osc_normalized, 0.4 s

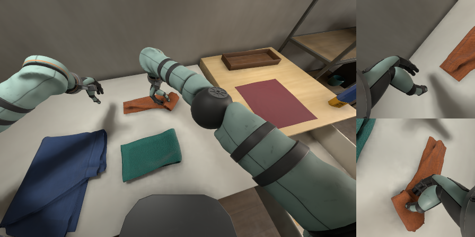R 592 67 792, -10 -58 -81, 14 80 -59, 30, tips 12 18 104, 18 61 105, 3 61 105. L 554 328 867, 0 0 -100, -98 -19 0, 40, tips 13 -13 105, 18 -66 106, 3 -66 105. Base. Head 0 42. Camera 213 2 1233, 54 0 -84, 0 -100 0

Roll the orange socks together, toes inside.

[0.008, 0.050, 0.097, 0.082, -0.013, 0.000, 0.26, 0.000, 0.000, 0.000, 0.000, 0.000, 0.000, 0.000, 0.000, 0.000, 0.000, 0.000, 0.000, 0.000, 0.000, 0.000, 0.02, 0.000, 0.000, 0.000, 0.000, 0.000, 0.000, 0.000, 0.000, 0.000, 0.000, 0.000, 0.000, 0.000, 0.000]
